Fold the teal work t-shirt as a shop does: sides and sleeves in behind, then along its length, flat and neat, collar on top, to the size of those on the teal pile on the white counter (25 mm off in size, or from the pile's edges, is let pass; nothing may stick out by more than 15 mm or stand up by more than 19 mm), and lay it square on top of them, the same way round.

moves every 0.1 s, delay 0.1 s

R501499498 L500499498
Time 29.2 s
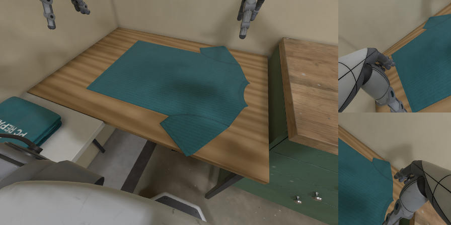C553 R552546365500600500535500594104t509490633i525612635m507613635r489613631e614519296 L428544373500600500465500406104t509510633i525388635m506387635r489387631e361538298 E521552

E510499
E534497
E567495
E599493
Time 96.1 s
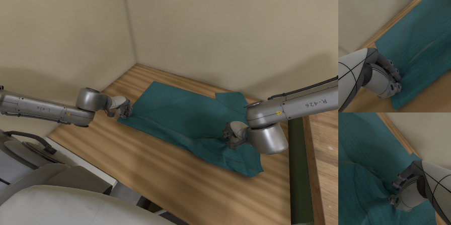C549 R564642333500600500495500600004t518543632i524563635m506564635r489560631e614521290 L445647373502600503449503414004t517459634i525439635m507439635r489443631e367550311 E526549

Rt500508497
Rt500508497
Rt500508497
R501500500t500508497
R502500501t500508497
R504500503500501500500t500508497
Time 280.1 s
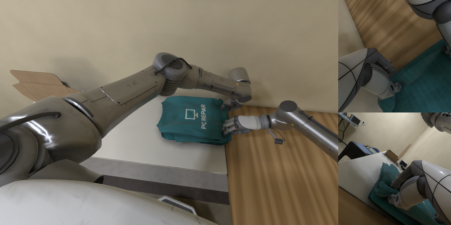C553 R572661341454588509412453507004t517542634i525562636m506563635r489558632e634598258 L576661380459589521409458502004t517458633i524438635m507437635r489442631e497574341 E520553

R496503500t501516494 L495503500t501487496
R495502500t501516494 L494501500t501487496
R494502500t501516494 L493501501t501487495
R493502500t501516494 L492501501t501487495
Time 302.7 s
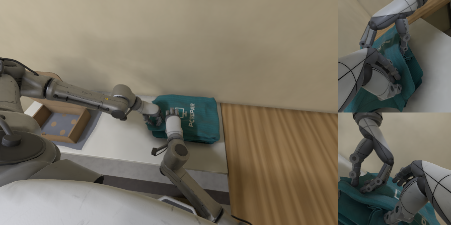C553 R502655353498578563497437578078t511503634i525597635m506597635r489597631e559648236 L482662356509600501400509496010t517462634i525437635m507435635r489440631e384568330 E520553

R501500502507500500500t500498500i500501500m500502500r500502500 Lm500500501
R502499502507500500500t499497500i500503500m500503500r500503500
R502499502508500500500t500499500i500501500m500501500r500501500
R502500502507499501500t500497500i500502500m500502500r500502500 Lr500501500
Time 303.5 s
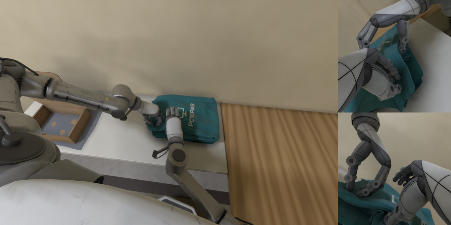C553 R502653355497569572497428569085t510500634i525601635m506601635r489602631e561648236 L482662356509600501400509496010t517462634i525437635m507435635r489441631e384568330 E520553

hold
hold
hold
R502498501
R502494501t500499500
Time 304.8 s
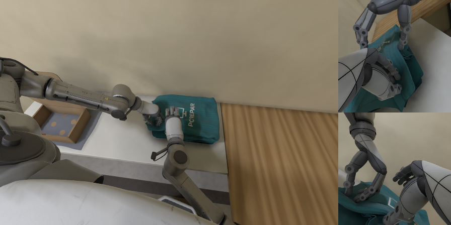C553 R502648349497571570497430571085t510500634i525601635m506602635r489602631e560648232 L482662356508600500400508496011t516462634i525436635m507435636r489441631e383568330 E520553

R499491488495500500500 L499485499
R500488491495500500500 L498481499m500501500
R500485494495500500500 L497481499t500503500i500497500m500498499r500493500
R500485497495500499500 L496484498
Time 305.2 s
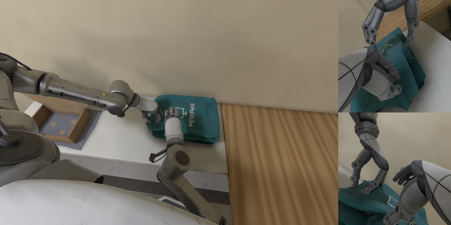C553 R501644345497577564497436576085t510500634i525601635m506602635r489602631e559648230 L481655356508600501400508496012t516464634i525435635m507435636r489441631e382563329 E520553

R500490499 L497490499m500498500r500493500
hold
hold
hold
hold
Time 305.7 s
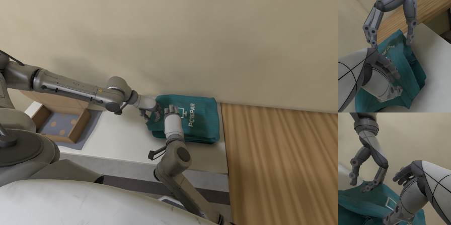C553 R501641344498579562496438579085t510500634i525601635m506602635r489602631e557648232 L480652356508600500400508496017t516466634i525433635m507433635r489432631e381559329 E520553

hold
R501499498 L502499498
hold
R502500499
R501500499
hold
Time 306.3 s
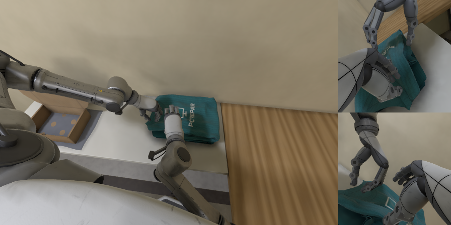C553 R502641344498579562497438579085t510500634i525601635m506602635r489602631e557648232 L480652356508600500400508496017t516466634i525433635m507433635r489432631e381559329 E520553

R500499499499500500500t500498500i500502500m500502500r500502500 L501499500t500502500i500498500m500497500r500497500
R501499499497501500500 L503497505501501501500t499503500i500497500
R501499499496502501500i500502500r500502500 L505496510502502501500m500497500r500497500
R501499500495503501500e494498509 L508495513502502501500
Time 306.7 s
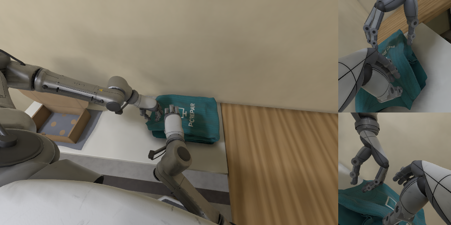C553 R502641344498580560497440580088t510499634i525603635m506603635r489603631e556648232 L481652357508600501400508496021t516468634i525431635m507431635r489430631e382559330 E520553

R501500500493503500500e497497514 L509495515503502502500
R500501501492503500500e496497516 L509495517503502502500
R500501501492503501500e496497516 L510496518503502502500
R501503500491504501500e499496519 L511497519504503502500
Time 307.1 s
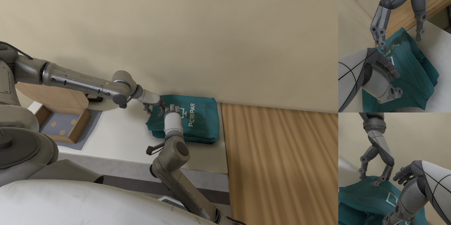C553 R501642345500586551502449586089t510498634i525604635m506604635r489604631e554647238 L484650365505600505400505500024t515469634i525430635m507429635r489429631e388558335 E520553

R501504501491504501500e502495522 L513497520504503503500
R501506502490504501500e503494524 L514497522504503503500
R501507502490504501500e503493524 L515499522504503502500
R500508502490504500500e503492524 L516500522504502502500
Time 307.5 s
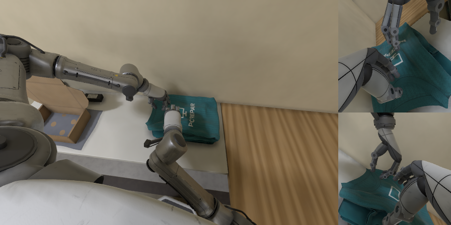C553 R502644345501592540507460592089t510498634i525604635m506604635r489604631e555645245 L489649374502600509400502504024t515469634i525430635m507429635r489429631e393558339 E520553

R500509502490504500500e503492524 L517501523504502502500
R501509502490504501500e504492523 L518503524503502501500
R501510503491504501500e504491521 L519504523503502501500
R501511503491504501500e501492518 L516506518503502501500
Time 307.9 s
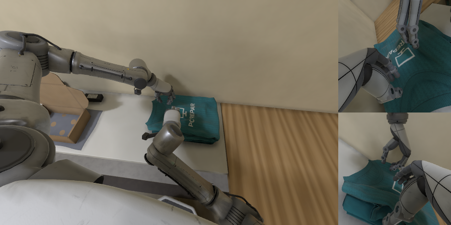C553 R502649346502597525513474596089t510498634i525604635m506604635r489604631e557642254 L496651384500599514400499508024t515469634i525430635m507429635r489429631e402559345 E520553

R501511502492503501500e500493515 L511507512503502501500
R501514502495502500500e506494513 L506509505502501501500
R501516502498501500500e513494513 L502511500
R501517503e515494512 L501515498
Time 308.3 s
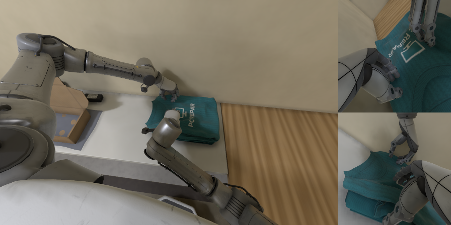C553 R502655347503599514518485597089t510498634i525604635m506604635r489604631e558640260 L500654391499599517401497510024t515469634i525430635m507429635r489429631e409563348 E520553

R501514504e510496508 L500515499
R502508503 L500509499
R501502500
hold
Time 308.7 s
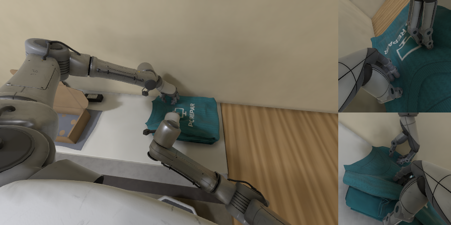C553 R502661349503599514518486597089t510498634i525604635m506604635r489604631e562638263 L500660391499599517401497510023t515469634i525430635m507430635r489429631e410566348 E520553

L500500498
Rm500499500r500499500
R498500500t500503500i500499500r500497500e500498505 L501501498
R496500500t500507501i500496501m500498500r500494500e501496509 L501502498
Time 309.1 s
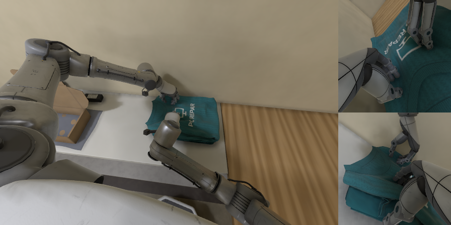C553 R502661349502599514518486597089t510498634i525604635m506604635r489604631e563638263 L500660391499599517401497510024t515469634i525430635m507430635r489429631e410566348 E520553

R497499498t500512501i499493501m500497500e501496507 L500502498
R499499496t500512501i499493501m500496500r500496500 Lm499500500
R499499496501500500500t500509500
R499499495502500500500t499503500i500498500m500497500r500497500 Li501499501
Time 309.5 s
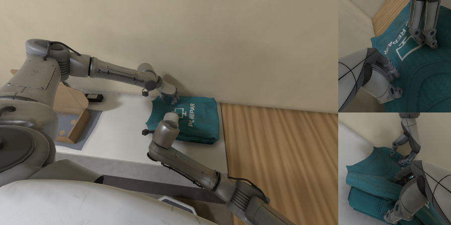C553 R501661348503599514518486597074t512508635i524597637m506600635r489598631e563637264 L500660391499599517401498510023t515469634i525430635m506430635r489429631e410566348 E520553

R499499495503500499500t499501499r500497500 Lm500499500
R500499495503500499500t499501499i500498499m500497500r500496500
R500499495504500499500t499503499i500497499m500497500r500496500
R500499494504500500500t500506500i500495500m500495500r500495500
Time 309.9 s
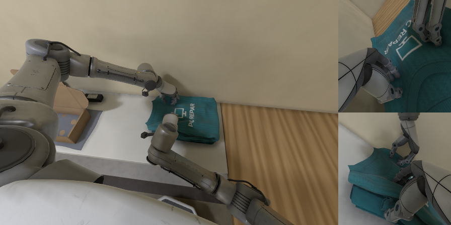C553 R500661347504598517518482597070t512510634i524595636m506598635r489595631e563638263 L500660391500599517401498510023t515469634i525430636m506429635r489429631e410566348 E520553

R500499494504500500500t500509500i500494500m500494500r500494500 Li500498500
R500499494504500499500t500509499i500493499m500493499r500494500
R499499494505500499500t500506499m500494499r500494500
R499499494506500499500i500495500m500495500r500494500 Lm501500501
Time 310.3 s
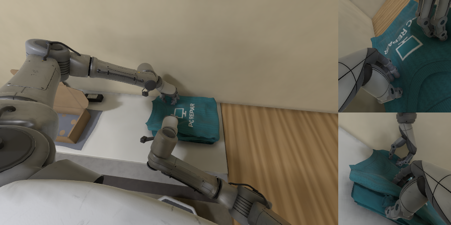C553 R500661345505597523517476596056t513517634i524588636m506591635r489589631e565639261 L500660391500599517401498510024t515469634i525430635m506429635r489429631e410566348 E520553

R500500494506500499500t500505499i500495500m500495500r500494500
R500500494506500499500t500506499i500495500m500495500r500495500
R500500495505500499500t500508499i500494499m500494500r500495500
Rt500507500i500494500m500495500r500496500 Li501498501
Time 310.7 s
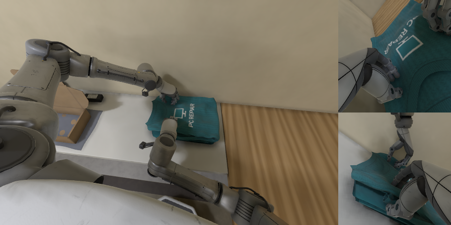C553 R500661343506594533517467593043t514524633i524582635m506584635r489582631e566640258 L500660391499599517401498510024t515469634i525430635m507430636r489429631e410566348 E520553

Rt500506500i500495500m500495500r500495500
Rt500504500i500495500m500495500r500495500 Lm499500500
Rt499502500r500494500
Rt499500500m500496500r500495500
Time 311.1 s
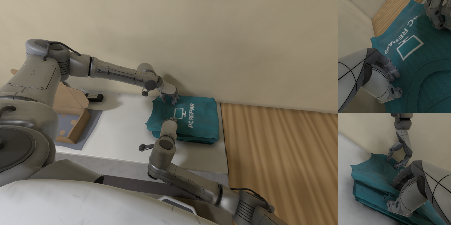C553 R500661343507594534517465592031t515530633i524576635m506579635r489578632e566640258 L500660391500599517401498510023t515469634i525430635m507430636r489429631e410566348 E520553

Rt499499501r500495500 Lm500499500
Rt499498501
hold
Rm500499500r500498500
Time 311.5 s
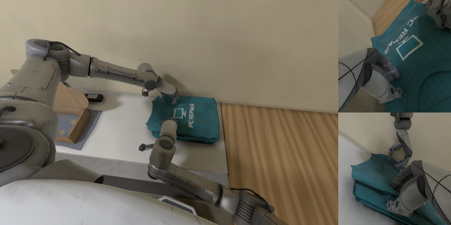C553 R500661343507594534517466592030t515529634i524575635m506575635r489571632e566640258 L500660391500599517401498510024t515469634i525430635m506429635r489429631e410566348 E520553

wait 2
R500499498t500499500r500500499
R500500496502500500500t500498500r500502500
R500500495503500500500i501500500r500504500
R500500495503500500500t500499500i501501500r500502500
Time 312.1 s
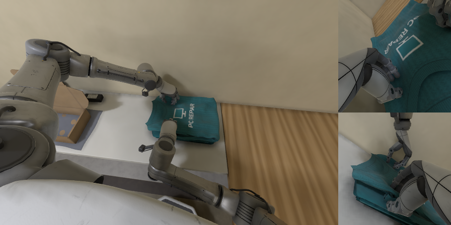C553 R499661342507593536517463592030t515529634i524575635m506575635r489572632e567641257 L500660391500599517401498510024t515469634i525430635m506429635r489429631e410566348 E520553

R500501495503500499500t500501500i500498500m500497500
R500501494503500499500t500502500i500499500m500499500r500497500 Lm500500499
Rt500507499i499497500m500499500 Li500497500
Rt501511498i499495499m500498499r500497500
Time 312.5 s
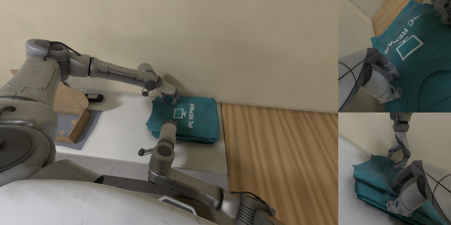C553 R499661340507592539516460590027t515531634i525574635m506574635r489571632e567641256 L500660391500599517401498510024t515469634i525430635m506429635r489429631e410566348 E520553

Rt500510498i499494499m500497499
Rt500506498i500495499m500497499r500498500 Lt500499500i500499501m500499501r500502500
Rt499503500m500497500r500498500 Lt500494499i500502500m500500501r500505500
Rt499500500r500498500 Lt501490498i500505499m500502500
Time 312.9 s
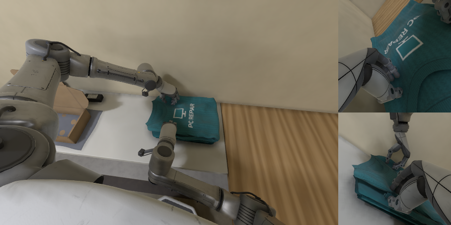C553 R499661340507592539516460590014t517540632i524569634m506571634r489569632e567641256 L500660391499599517401498510022t516468634i525430635m506429635r489431632e410566348 E520553

Rt499498501i500499500m500499500r500498500 Lt501490497i500505498
Rt499497501m500499500r500497500 Lt500496499i500504499r500502500
Rt499497501 L500501499t499501500i500501500
Rt499497501i500500501 Lt499504501i500499501
Lt499504501r500501500
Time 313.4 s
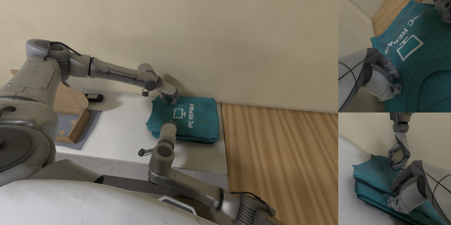C553 R499661340507592539516460590017t516537633i524569635m506570635r489566632e567641256 L501661391499599517401498510013t517461632i525433634m506431635r489434632e411567348 E520553

Rt499498500 Lt499504502m500499501
R500500499r500499500 Lt499503501
Rt500499500 Li500499501
Lr500501500
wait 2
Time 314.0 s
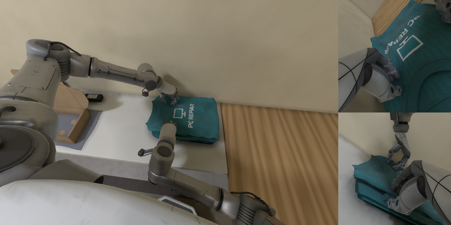C553 R499661341507592539516460590019t516534633i524570636m506570635r489565632e567641256 L500660391499599517401498510017t516465634i525433635m506431635r489436632e411567348 E520553

R501493498t500499501i500500499r500501500e502498505 L500498499
R501484498t499496501i500502500m500502501r500505500 L500494498
R501479497500498500500t499493501i500504500m500504501r500509500 L500490498
R503478497499496500500i500505500m500505500r500509500 L500487498m500501500
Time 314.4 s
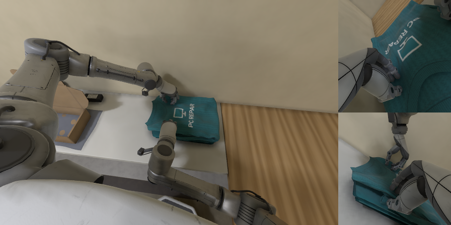C553 R499656340507592539515460590025t515531634i524572635m506572635r489570632e568641257 L500658391499599517401497510018t516466634i525432635m506430635r489436632e410565348 E520553

R509477496498493500500t499496500 L501485498
R515477495498491500500e524494506 L501485497t499504501i500497500m500499500r500493500
R521478495498490500500e532492506 L501484497
R525479495497489500500 L501482498
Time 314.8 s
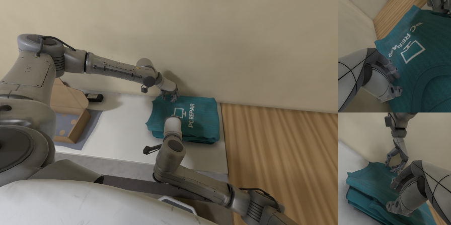C553 R505646338502593537504463593032t515527635i524575635m506575635r489576632e577638259 L500652390499599517401497510022t515468634i525430635m506430635r489431632e408562348 E520553

R525483495497488500500 L501481498t500501500
R524487494497487500500 L500481497500500499500
R524490494497487500500 L500481497e498489500
R524491495497487499500 L500480497e498487500
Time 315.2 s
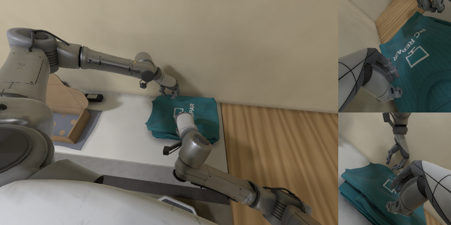C553 R514641336497594533488467594032t515527635i524575635m506575635r489576632e589635259 L500646390500599517401498510024t515469634i525429635m506429636r489429632e406559347 E520553

R524492495497486499500 L501479497499501499500e500488501
R524492495497486499500 L502479497
R524493494497486499500e543472499 L502478498
R523494494497485499500e543468498 L501479497
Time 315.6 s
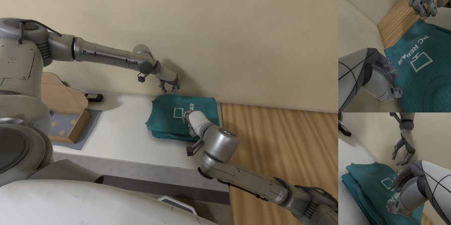C553 R525637334491596527466472590032t515527635i524575635m506575635r489576632e612624258 L500635389501599516401499511024t515469634i525429635m506429636r489429632e404551347 E520553

R523494495497485499500e541466497 L501479497
R524494495497486499500e539464497 L502479497
R524495496497486499500 L503479497
R523496496497486499500 L504480497500500501500
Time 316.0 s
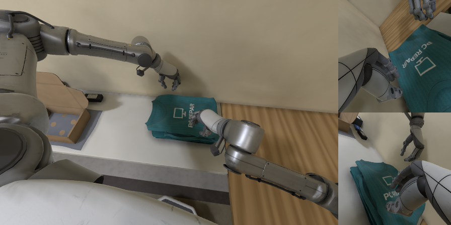C553 R534636332488597520446476581032t515527635i524575635m506575635r489576632e628609257 L501627388501599516401499511024t515469634i525429635m506429636r489429632e403547346 E520553

R523496496497486499500 L504481498
R523497497497486499500 L504481498500499501500
R522497498498487499500 L505482497500499501500
R522497498498488499500 L506482497500500501500
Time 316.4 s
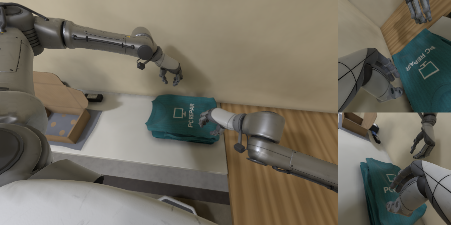C553 R543635331487598515432480570032t515527635i524575635m506575635r489576632e638596256 L502620388500599516401498510024t515469634i525429635m506429636r489429632e403544346 E520553

R521497499498489499500 L505483497500500501500
R519497500498489499500 L505485497500500501500
R518498501499490498500 L505486498500500501500
R517498502499491498500 L505486498500500501500
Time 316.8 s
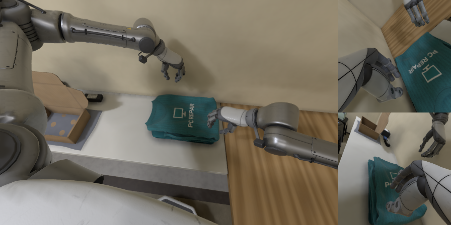C553 R552634331487599510420483557032t515527635i524575635m506575635r489576632e646576256 L505613387498599516401496510024t515469634i525429635m506429636r489429632e405540347 E520553

R515498501499491499500 L504487498
R514498501499492499500 L504488498500500501500
R509498500499495499500 L503492498
hold
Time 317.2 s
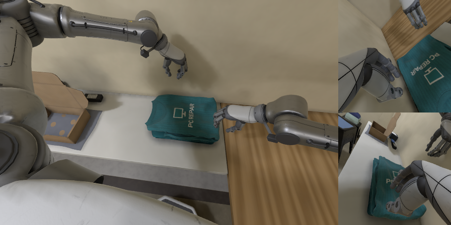C553 R558633332487599508414485548032t515527635i524575635m506575635r489576632e647565258 L506608387497599516401495510024t515469634i525429635m506429636r489429632e406538347 E520553

R500499499
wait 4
R499499499 L499499499
hold
hold
Ri500499500r500499500 L501499499
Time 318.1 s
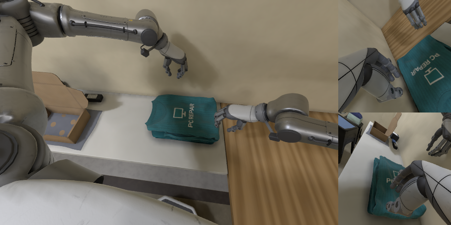C553 R558633332487599507413485548032t515527635i524575635m506575635r489576632e647564258 L506608387497599516401495510024t515469634i525429635m506429636r489429632e406538347 E520553

R500500499501498501500t499497499i500503500m500503500r500503500 L508500498501500501500t499503500i500497500m500496500r500496500
R501500500501497503500t499493499i500507500m500507500r500506500 L517502496501501503500t499507500i500493500m500493500r500493500e519499509
R501500500501497504500t498490499i500510500m500509500r500510500 L522503496501501504500t498510500i500490500m500490500r500490500
R501500500501497504500t498489500i500510500m500510500r500511500 L524503496501501504500t498511500i500489500m500490500r500489500
